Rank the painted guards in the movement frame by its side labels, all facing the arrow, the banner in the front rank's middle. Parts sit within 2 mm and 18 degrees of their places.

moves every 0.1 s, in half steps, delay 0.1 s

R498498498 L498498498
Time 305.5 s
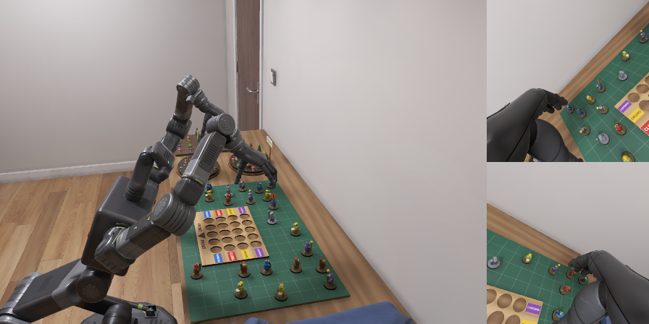C524 R508646548500600500600500500096t515488623i521606624m504606625r487607622l472604602e449644494 L472639639500600500400500500096t515512623i521394624m504394625r487393622l472396602e425647689

Rm500498500
Ri498500500m500481499r500489501l500498501
Ri496500500m500456485r500458494l502476507
Ri495500500m502444462r502436467l506446496
Rm502457456r503447447l507438468
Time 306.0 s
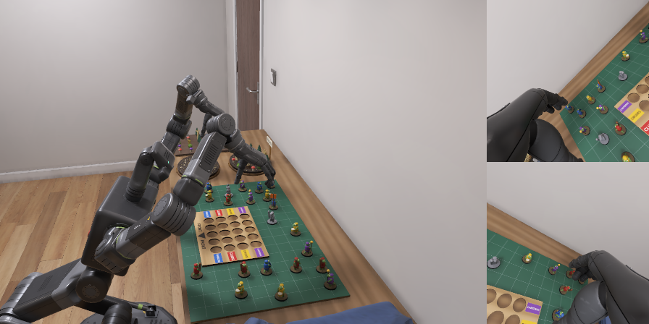C524 R508646548500600500600500500087t515488623i518605624m504574618r487579621l473591608e449644494 L472639639500600500400500500096t515512623i521394624m504394625r487393622l472396602e425647689

Ri498500500m502481467r502475452l504461454
Rm501495486l501487464
Rm500498493l501500485
Rm500500495r500500498l501500497
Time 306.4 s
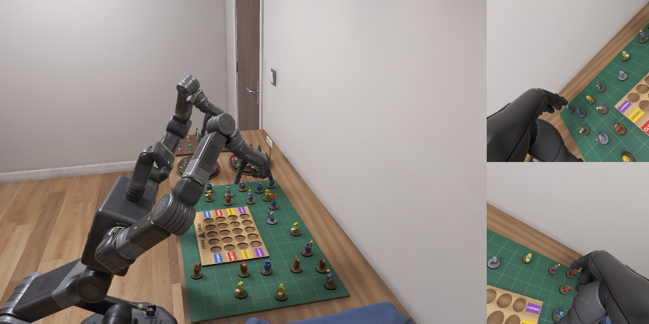C524 R508646548500600500600500500072t515488623i516605624m506544579r490540568l478539564e449644494 L472639639500600500400500500096t515512623i521394624m504394625r487393622l472396602e425647689

Rl501500498 Lm500502500
Li498500500m500519499r500511501l500502501
Rl500500498 Li496500500m500544485r500542494l502524507
Rl500500498 Li495500500m501556462r502564467l506554496
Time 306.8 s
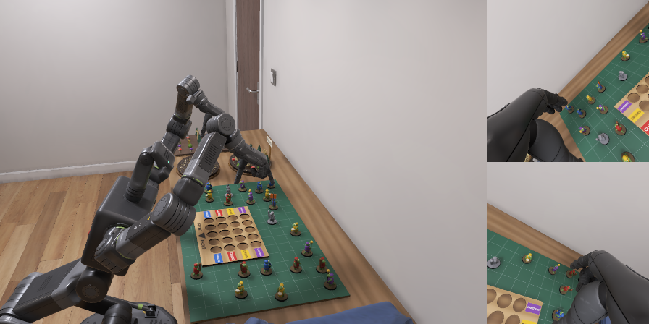C524 R508646548500600500600500500072t515488623i516605624m506544574r490540567l479539562e449644494 L472639639500600500400500500093t515512623i519394624m504414623r487408622l472401605e425647689

Lm502543456r503553448l507562468
Li498500500m502519467r502525453l504539454
Ll501513464
Lm501501493r500500492l501500485
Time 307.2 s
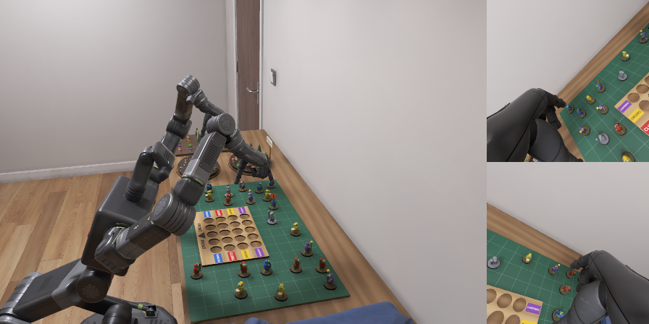C524 R508646548500600500600500500072t515488623i516605624m506544574r490540567l478539560e449644494 L472639639500600500400500500072t515512623i516395624m506456579r490460569l478461566e425647689

Lm500500496l501500497
R496492500 L496492500r500500498l501500498
R492482499500500498500e498488502 L492482499500500498500e496488500
R490466499e494474503 L490468499l500500498e494474499
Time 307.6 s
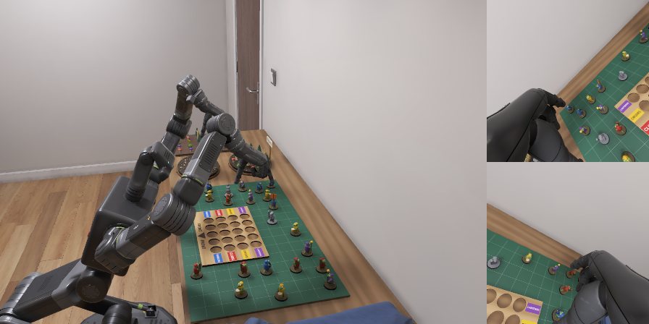C524 R508645548500600500600500500072t515488623i516605624m506544574r490540567l478539560e449644494 L472638639500600500400500500072t515512623i516395624m506456575r490460566l479461562e425646689

R488454499e490460503 L488456497l500500498e492460501
R490448499500500498500e487452505 L490450497500500498500e496454500
R496442498e485446509 L494444497e498450496
R498436498e482442514 L498436500e503448490
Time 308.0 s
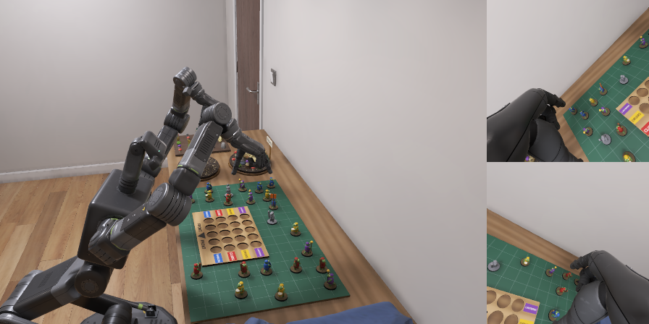C524 R506635548501600500600499500072t515488623i516605624m506544574r490540567l478539560e446634495 L470628639502600500400502500072t515512623i516395624m506456575r490460566l478461560e423637689

R500442498e483444512 L500440500e501450490
R498450500e485448509 L498448498e499454494
R498454498e485452507 L498454498e496456498
R498452498e485450509 L498452498e496456496
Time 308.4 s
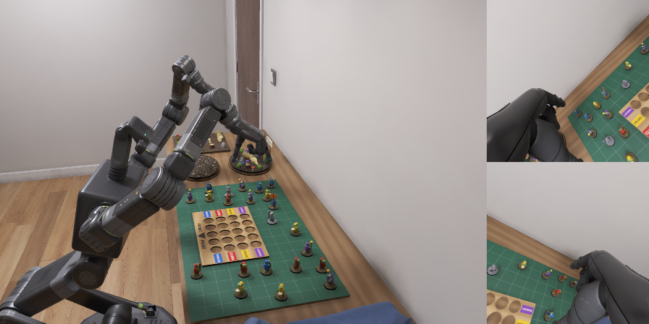C524 R506624548501600500600499500072t515488623i516605624m506544574r490540567l478539560e442623497 L470618639501600500400501500072t515512623i516395624m506456575r490460566l478461560e423627687

R498452498e485450509 L498452498e497458494
R500456498e487454509 L498456498e498460496
R500454498e487454509 L500454498e496458496
R500458498e489454509 L500456498e496458496
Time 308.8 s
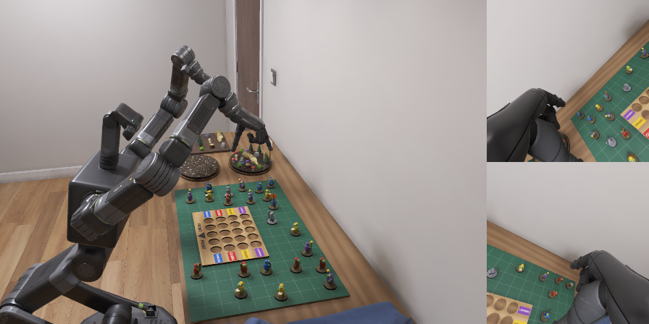C524 R506615548501600500600499500072t515488623i516605624m506544574r490540567l478539560e439613499 L470609639501600500400501500072t515512623i516395624m506456575r490460566l478461560e422619686

R500456498e487454509 L500454498e497458494
R500458498e489456509 L500458498e496460496
R500458498e489456509 L500458498e496460496
R500456498e489454511 L500454498e499458494
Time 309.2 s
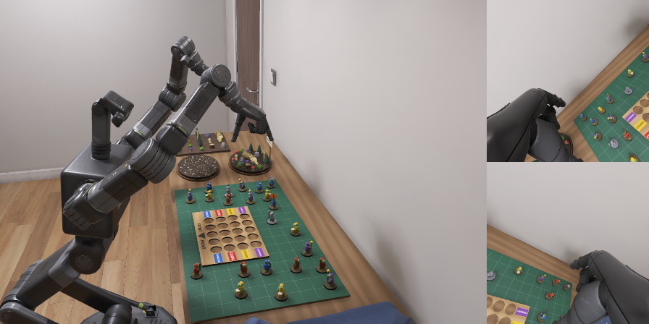C524 R506608548501600500600499500072t515488623i516605624m506544574r490540567l478539560e437607500 L470602639501600500400501500072t515512623i516395624m506456575r490460566l478461560e421613686

R500456500e491454511 L500456498500500500500e499460494
R500456500500500500500e491454513 L500454498e499458494
R500458498e491456511 L500458500e499460494
R500460496e493458511 L502458498500500502500e499460494
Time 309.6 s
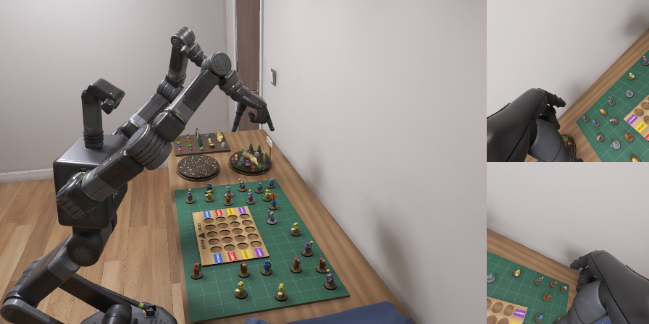C524 R507600548501600500600499500072t515488623i516605624m506544574r490540567l478539560e435597502 L471593639501600500400501500072t515512623i516395624m506456575r490460566l478461560e421605684

R500462498e493460509 L502462498e499462494
R500470498500500500500e495464506 L500468496e498466498
R500482498500500502500e498474500 L500478498e498476504
R500490498 L500490498
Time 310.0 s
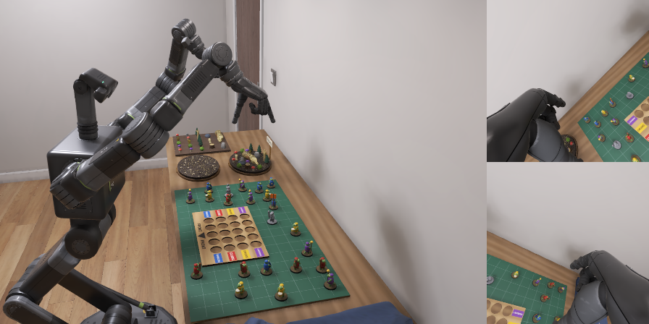C524 R507594548500600500600500500072t515488623i516605624m506544574r490540567l478539560e434590504 L471587639500600500400500500072t515512623i516395624m506456575r490460566l478461560e420598683

R500496498
hold
hold
L496494498
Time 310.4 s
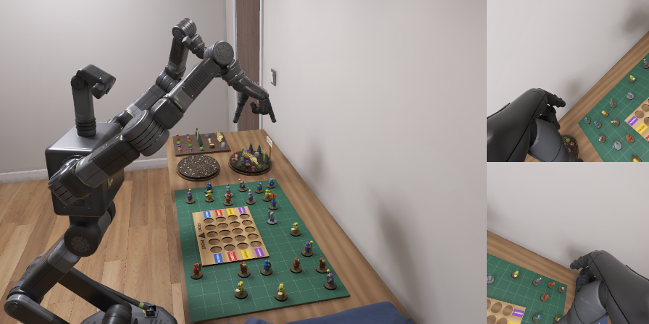C524 R508594548500600500600500500072t515488623i516605624m506544574r490540567l478539560e434588504 L472587639500600500400500500072t515512623i516395624m506456575r490460566l478461560e420596684

hold
B502497502
B507488508
B514476518
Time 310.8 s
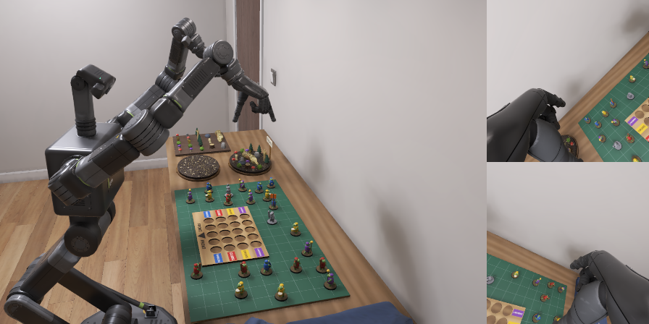C524 R508593549500600499600500501072t515488623i516605624m506544574r490540567l478539560e436588503 L472586640500600499400500499072t515512623i516395624m506456575r490460566l478461560e420596683

R503502488 B520464526
B525455532
B529450535
B531448537
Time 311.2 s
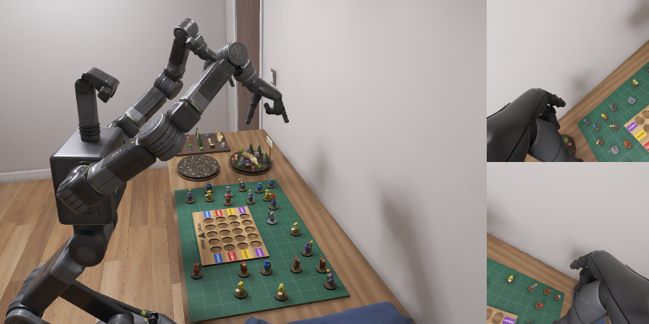C524 R519593543500600500600500509072t515488623i516605624m506544574r490540567l478539560e447588494 L476586631500600500400500491072t515512623i516395624m506456575r490460566l478461560e421596673

B530451536
B526456533
L493498505500500500500 B521465526
B514476517
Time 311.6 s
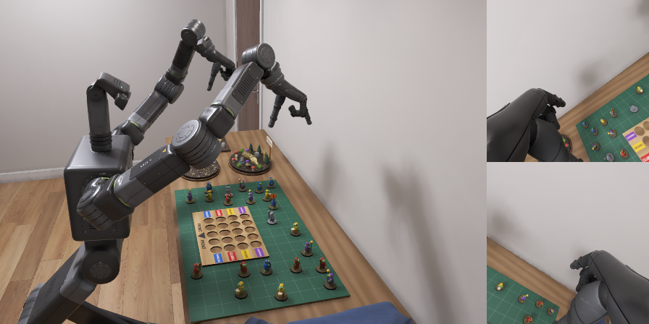C524 R536594539499600500598501519072t515488623i516605624m506544574r490540567l478539560e469588484 L483587622500600500402500481072t515512623i516395624m506456575r490460566l478461560e423596658

B507488508
hold
hold
hold
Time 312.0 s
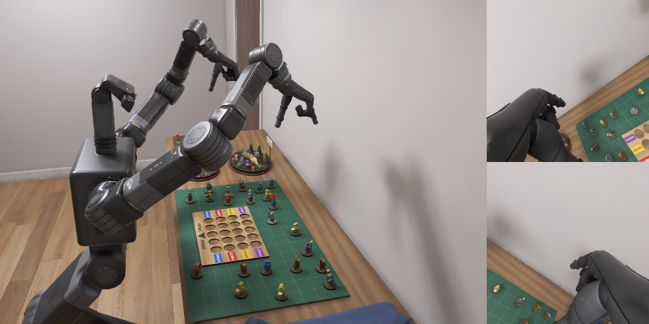C524 R538593539500600500598500521072t515488623i516605624m506544574r490540567l478539560e476588481 L484586621500600500402500479072t515512623i516395624m506456575r490460566l478461560e424596654

hold
hold
hold
hold
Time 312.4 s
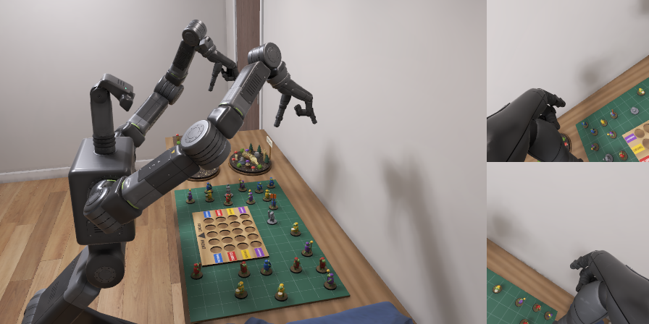C524 R539594539500600500598500521072t515488623i516605624m506544574r490540567l478539560e476588481 L484586621500600500402500479072t515512623i516395624m506456575r490460566l478461560e424596654

hold
R496496500 L496498500
R498498500
R500500502504500500500
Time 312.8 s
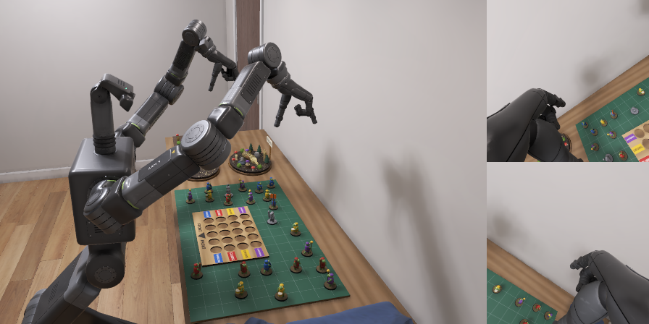C524 R539593539500600500598500521072t515488623i516605624m506544574r490540567l478539560e476588481 L484586621500600500402500479072t515512623i516395624m506456575r490460566l478461560e424596654

R499502508510500503500
R496502516518502506500e502504496
R493502525525502507500e503502492
R491500533531502509500e501504488
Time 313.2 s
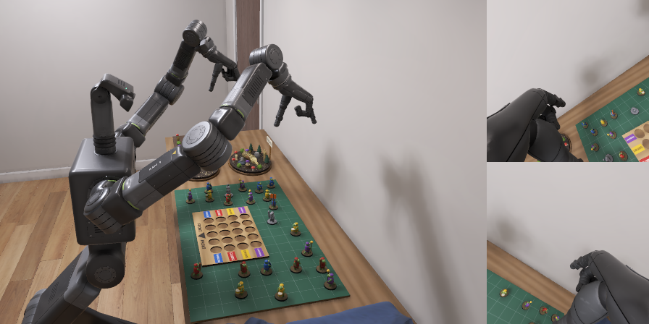C524 R539594542497600507598501520072t515488623i516605624m506544574r490540567l478539560e476589481 L484587621500600500402500479072t515512623i516395624m506456575r490460566l478461560e424596654

R490498539539504514500e501506486
R489496545546506519500e503508486
R487492549552508523500e504510482
R483486553558508528500e506512480
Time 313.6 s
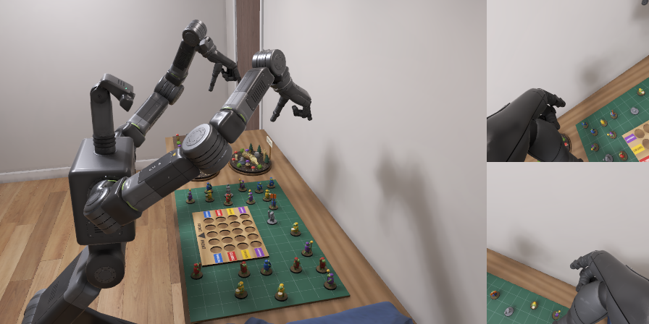C524 R536594552488593534598506518072t515488623i516605624m506544574r490540567l478539560e476589478 L484587621500600500402500479072t515512623i516395624m506456575r490460566l478461560e424596654

R481474552563512534500e506512480
R479464552570514543500e504514476
R481454546573516552500e504514476
R486442539578518560500e505516474
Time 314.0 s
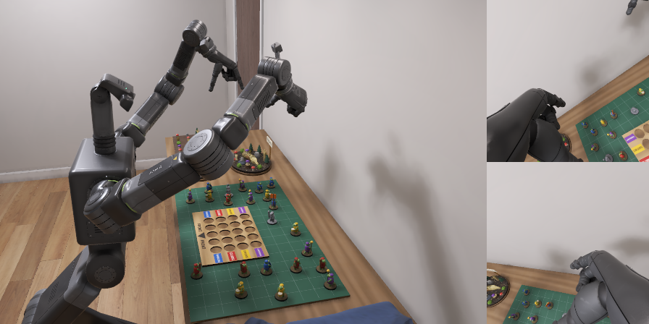C524 R532586566470559575595527517072t515488623i516605624m506544574r490540567l478539560e478592473 L484587621500600500402500479072t515512623i516395624m506456575r490460566l478461560e424596654

R491432527580520568500e505518472
R503426514581522576500e505520470
R514420497584522587500e507520471
R530418481585520595500e503520470
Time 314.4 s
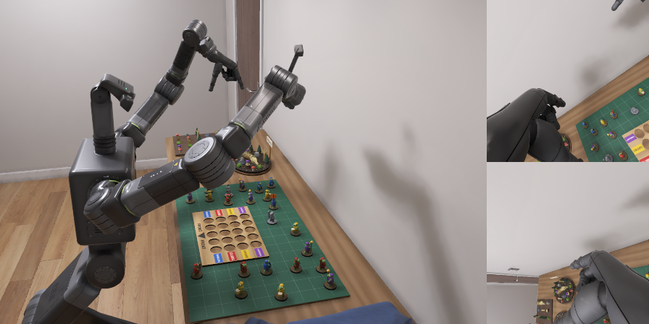C524 R532570570469494595575560528072t515488623i516605624m506544574r490540567l478539560e479595468 L484586621500600500402500479072t515512623i516395624m506456575r490460566l478461560e424596654

R546426462584520601500e503520470
R562436446586518609500e501520468
R577452431587516613500e501522468
R589470418587516615500e501520470
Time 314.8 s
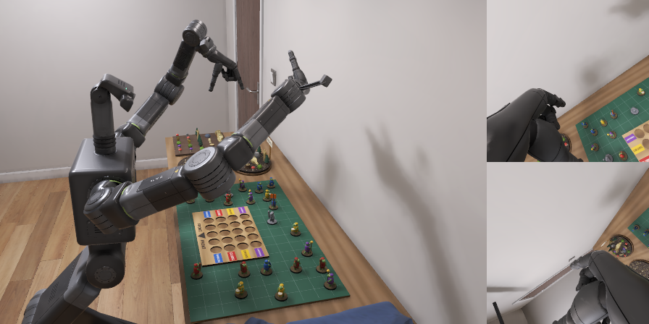C524 R543556563503439579536574557072t515488623i516605624m506544574r490540567l478539560e479598463 L484586621500600500402500479072t515512623i516395624m506456575r490460566l478461560e424596654

R598496407587514619500e501522470
R601522400589512619500e499520470
R599544397589512619500e497520470
R586560400587512617500
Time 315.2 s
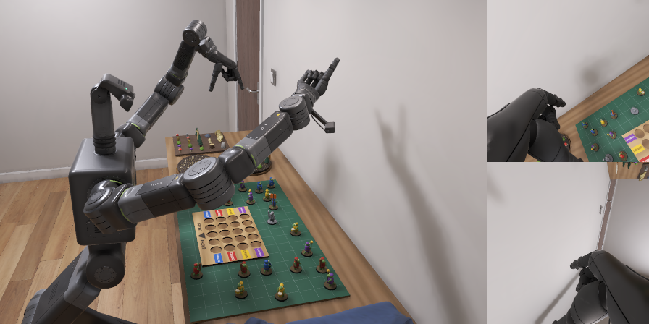C524 R568558540572437529491533594072t515488623i516605624m506544574r490540567l478539560e478603455 L484586621500600500402500479072t515512623i516395624m506456575r490460566l478461560e424596654

R565568410585510611500
R544568422584508603500
R527566432581510597500
R514568441577510592500
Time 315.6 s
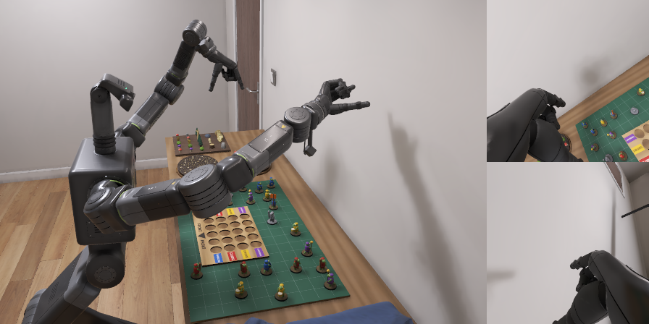C524 R580572525599486504493476597072t515488623i516605624m506544574r490540567l478539560e477603451 L484586621500600500402500479072t515512623i516395624m506456575r490460566l478461560e424596654

R507580448572514588500
R505606454566518587500e492506481
R508644457556522588500e499516486
R506686456545528591500e505528488
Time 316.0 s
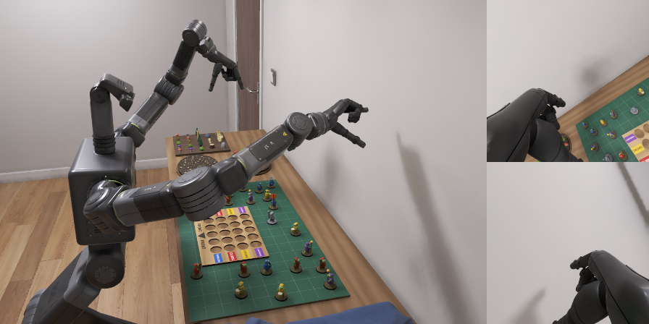C524 R582597514586551502535440572072t515488623i516605624m506544574r490540567l478539560e474603446 L484586621500600500402500479072t515512623i516395624m506456575r490460566l478461560e424596654

R498718456533530590500e513536493
R484726456521532587500e515544495
R468718459514530580500e516546498
R457690466509526571500e514544499
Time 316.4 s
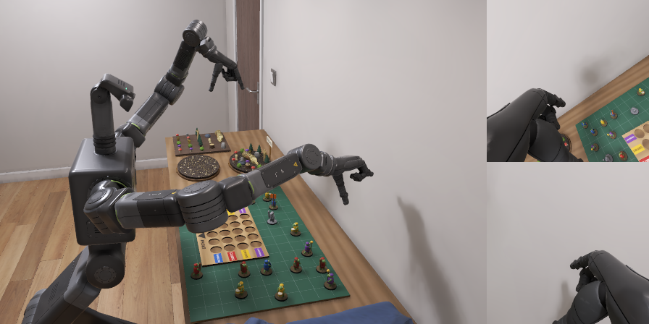C524 R578642505543590501578462550072t515488623i516605624m506544574r490540567l478539560e476612444 L485586621500600500402500479072t515512623i516395624m506456575r490460566l478461560e424596654

R451662471506522561500
R450626477503518551500
R456598481500514540500
R465570486501510530500
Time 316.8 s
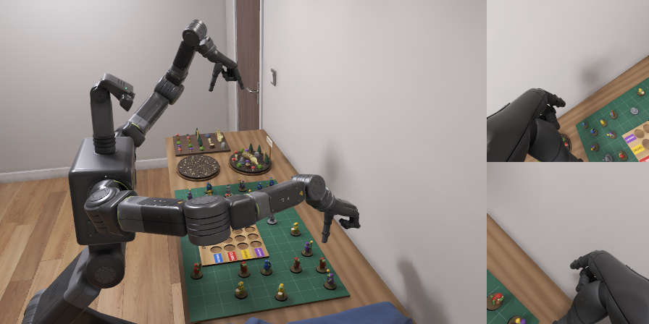C524 R568670500508600500592492538072t515488623i516605624m506544574r490540567l478539560e478619444 L484586621500600500402500479072t515512623i516395624m506456575r490460566l478461560e424596654

R477542492500506518500
R486516497
R494502499
hold
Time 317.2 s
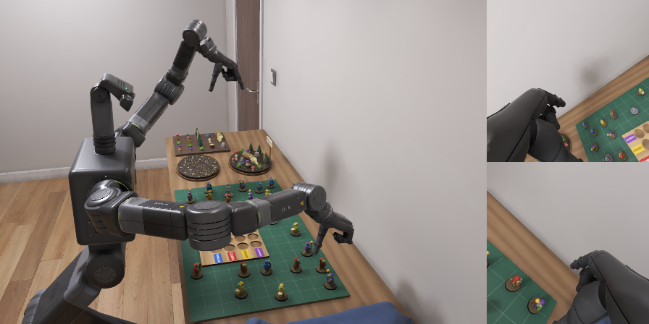C524 R564676499500600500593500536072t515488623i516605624m506544574r490540567l478539560e478621444 L484586621500600500402500479072t515512623i516395624m506456575r490460566l478461560e424596654

R500496500500500500500
hold
R498498500t500504501i499497501 L498500500t500496501i500503501
R498502500t500509501i499491501 L496510500t500491501i499509501
R498506500t500511501i500489501 L496526502500498500500t500489501i500511501e484510515
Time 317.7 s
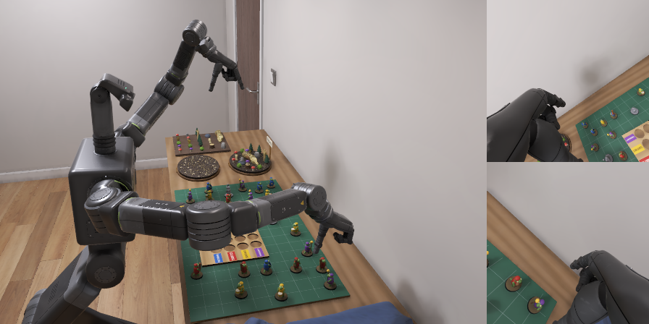C524 R565676499500600500593500536071t515488623i515605624m506544574r490540567l478539560e479621444 L484587621500600500402500479071t515512623i516395624m506456575r490460566l478461560e424596654

R498512500t500513500i500488500e502500502 L496546504500496500500t500487500i500512500e469512525
R496516502t500512500i500488500 L495562506500494500500t500488500i500513500e459516532
R496518502t500513500i500487500 L493576505500494500500t500487500i500513500e454518534
R498524502t500514500i500486500 L493584507500492500500t500486500i500514500e460528534
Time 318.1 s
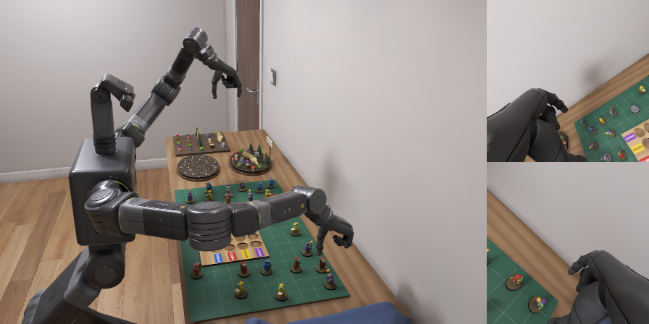C524 R565679499500600500593500536048t515503624i515590625m506544574r490540567l478539560e479621444 L484595621500600500403500477049t515497624i515410625m506456575r490460566l478461560e419598658

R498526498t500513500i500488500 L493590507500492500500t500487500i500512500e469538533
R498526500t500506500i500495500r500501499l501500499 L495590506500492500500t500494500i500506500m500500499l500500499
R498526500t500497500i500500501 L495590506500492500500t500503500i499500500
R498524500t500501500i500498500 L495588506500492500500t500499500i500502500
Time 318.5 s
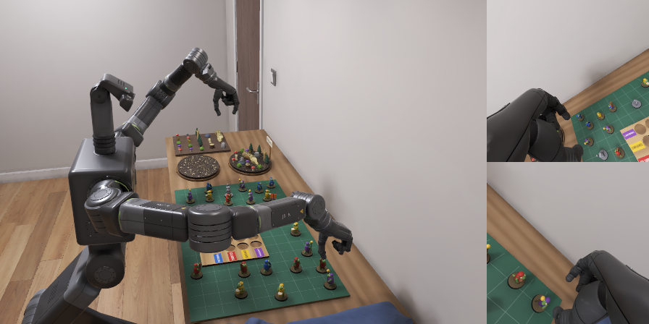C524 R564684499500600500593500536027t515518624i515575625m506544574r490540566l478539560e479623444 L483612622500600500404500472027t515482624i515425625m506456575r490460566l478461560e413605664

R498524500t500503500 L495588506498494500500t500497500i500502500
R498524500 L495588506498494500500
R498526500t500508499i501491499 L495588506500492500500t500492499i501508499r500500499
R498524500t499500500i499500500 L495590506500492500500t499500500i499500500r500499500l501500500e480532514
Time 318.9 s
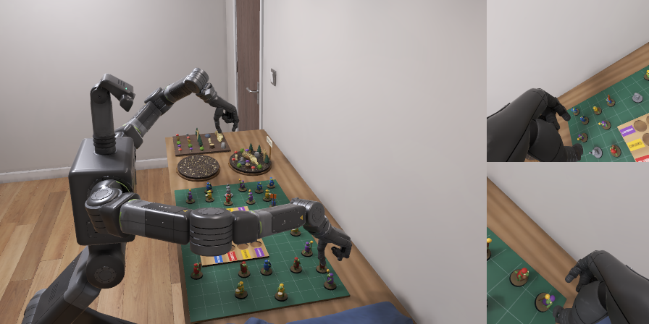C524 R564689499500600500593500536025t515519624i515574625m506544574r490541566l479539559e480625444 L483630623500600500406500467025t515481624i515426625m506456574r490460566l478461559e410614668

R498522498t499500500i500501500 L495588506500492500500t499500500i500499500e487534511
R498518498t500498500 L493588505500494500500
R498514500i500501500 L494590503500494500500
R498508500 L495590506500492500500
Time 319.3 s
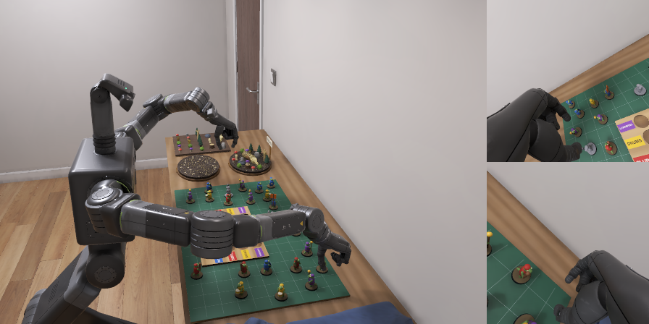C524 R564694499500600500593500536023t515520624i515573625m506544574r490541566l479539559e480627445 L482648625500600500407500462023t515480624i515427625m506456574r490459566l479461559e407621671

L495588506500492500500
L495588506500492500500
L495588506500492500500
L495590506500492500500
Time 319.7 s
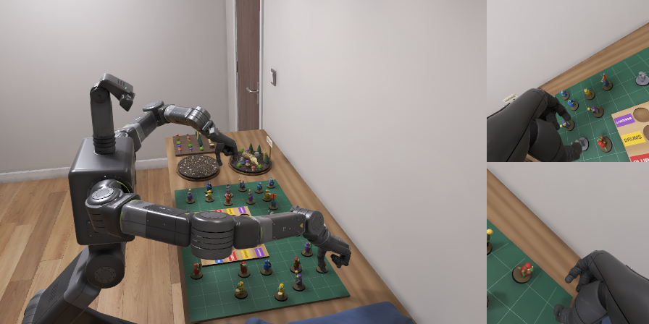C524 R564695499500600500593500536023t515520624i515573625m506544574r490541566l479539559e480628445 L482668626500600500410499457023t515480624i515427625m506456574r490459566l479461559e404629673

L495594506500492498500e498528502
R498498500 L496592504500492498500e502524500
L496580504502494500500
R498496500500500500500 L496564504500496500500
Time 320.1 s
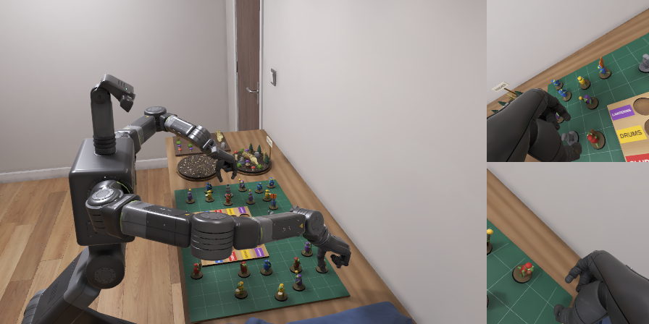C524 R564696499500600500593500536023t515520624i515573625m506544574r490541566l479539559e480629445 L481685627500600500412500452023t515480624i515427625m506456574r490459566l479461559e404633673

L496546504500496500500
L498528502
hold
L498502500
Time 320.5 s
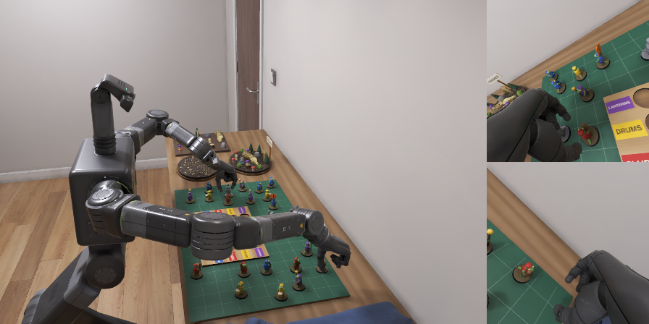C524 R564695499500600500593500536023t515520624i515573625m506544574r490541566l479539559e480628445 L481695628500600500413500450023t515480624i515427625m506456574r490459566l479461559e405637673

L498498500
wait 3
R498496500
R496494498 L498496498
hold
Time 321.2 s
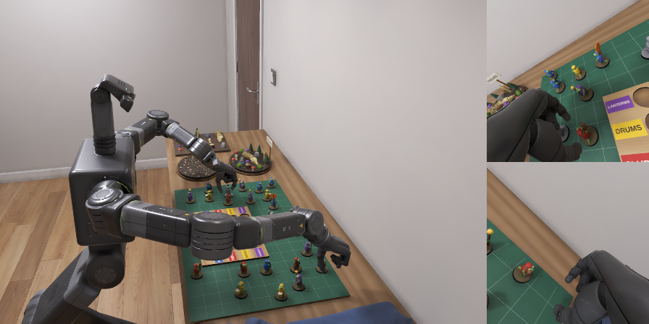C524 R564695499500600500593500536023t515520624i515573625m506544574r490541566l479539559e480628445 L481696628500600500413500450023t515480624i515427625m506456574r490459566l479461559e405637673

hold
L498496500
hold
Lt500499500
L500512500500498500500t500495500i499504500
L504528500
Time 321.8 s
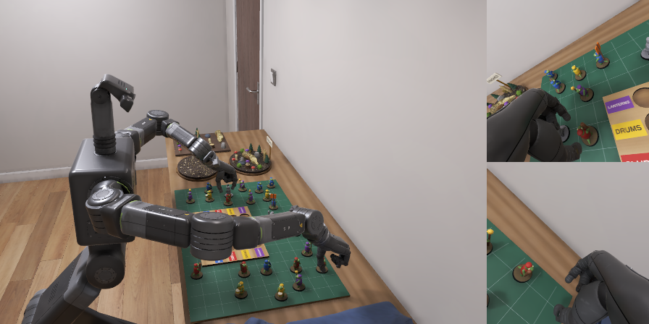C524 R564695499500600500593500536023t515520624i515573625m506544574r490541566l479539559e480628444 L481695628500600500413500450023t515479624i515427625m506456574r490459566l479461559e405637673

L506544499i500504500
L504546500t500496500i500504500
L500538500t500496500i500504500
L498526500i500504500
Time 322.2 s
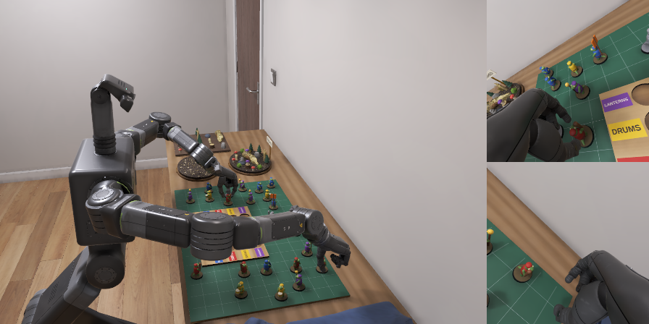C524 R564695499500600500593500536023t515520624i515573625m506544574r490541566l479539559e480628444 L482704628499600500414499449015t515474624i515431625m506456574r490459566l479461560e407640672

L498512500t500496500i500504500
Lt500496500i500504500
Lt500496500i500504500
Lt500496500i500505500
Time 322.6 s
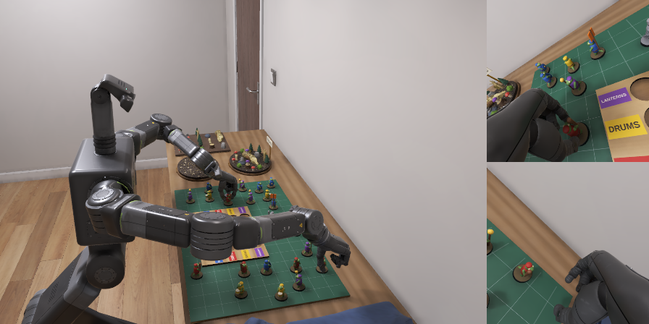C524 R564695499500600500593500536023t515520624i515573625m506544574r490541566l479539559e480628444 L482706628500600500414500449008t515469624i515436625m506456574r490459566l479461559e407641672

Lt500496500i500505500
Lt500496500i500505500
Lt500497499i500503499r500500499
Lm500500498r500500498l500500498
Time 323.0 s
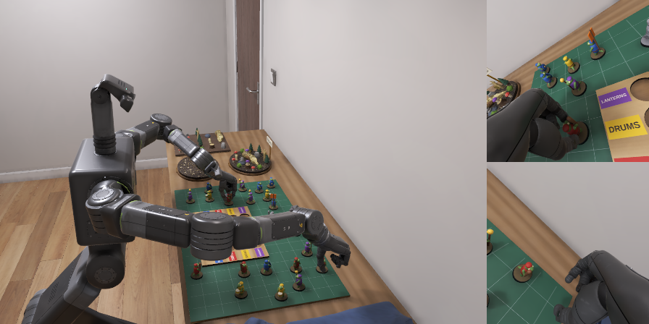C524 R564695499500600500593500536023t515520624i515573625m506544574r490541566l479539559e480628444 L482706628500600500414500449005t515467625i515439626m506456574r490459566l479461559e407641672

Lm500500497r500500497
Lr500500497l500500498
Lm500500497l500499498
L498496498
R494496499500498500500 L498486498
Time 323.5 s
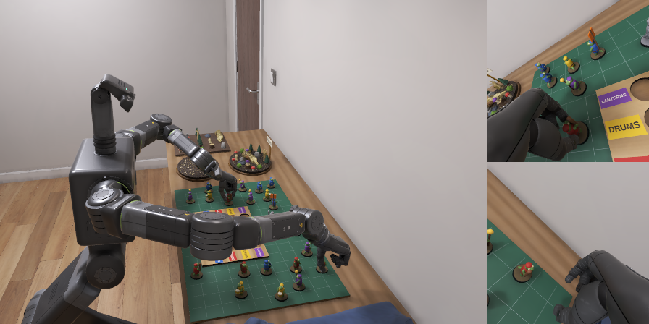C524 R564695499500600500593500536023t515520624i515573625m506544574r490541566l479539559e480628444 L482706628500600500414500449005t515467624i515439625m506456570r490459563l478460557e407641672

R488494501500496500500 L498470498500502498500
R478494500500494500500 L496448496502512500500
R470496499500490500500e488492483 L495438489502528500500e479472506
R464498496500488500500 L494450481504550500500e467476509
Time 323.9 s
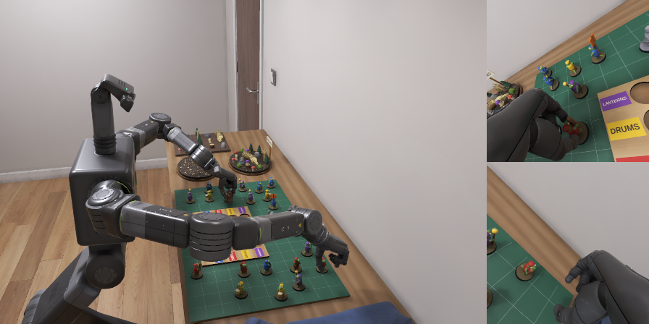C524 R561695499500600500592500538023t515520624i515573625m506544574r490541566l479539559e478627442 L482700627500600501411500454005t515467624i515439625m506456570r490459562l478460556e405638673

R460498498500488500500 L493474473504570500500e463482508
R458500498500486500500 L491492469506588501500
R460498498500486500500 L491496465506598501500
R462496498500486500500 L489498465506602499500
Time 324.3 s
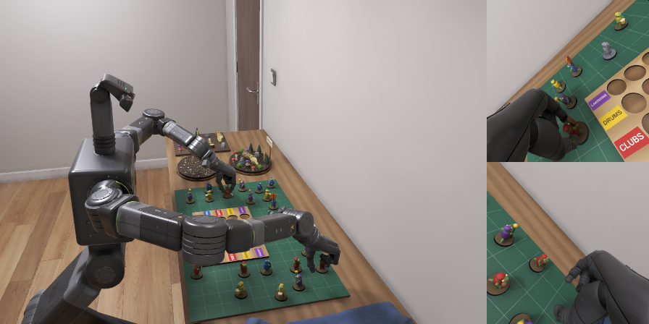C524 R554695499500600500588500547023t515520624i515573625m506544574r490541566l479539559e475627436 L481695622500600504400500501005t515467624i515439625m506456570r490459562l478460556e398636674

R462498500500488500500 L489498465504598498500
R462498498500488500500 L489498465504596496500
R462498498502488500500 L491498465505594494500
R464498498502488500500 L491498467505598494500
